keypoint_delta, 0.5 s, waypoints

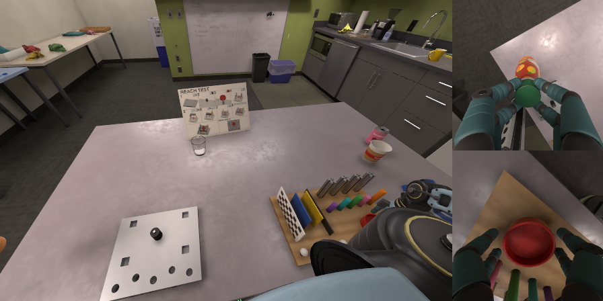R 576 631 238, 0 100 0, -67 0 -74, 90, tips 18 -53 131, 19 53 131, -19 53 131, -19 -53 131. L -613 278 110, 0 100 0, 28 0 96, 16, tips 19 16 130, 19 -16 130, -19 -13 130, -19 12 130. Base. Camera 1425, 0 70 71, 100 0 0

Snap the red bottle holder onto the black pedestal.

R500501499486499486513500515t500511500i500487500m500489500r500512500 L501498500495500485504500515t499475487i505536476m506528483r506471482 B500500500
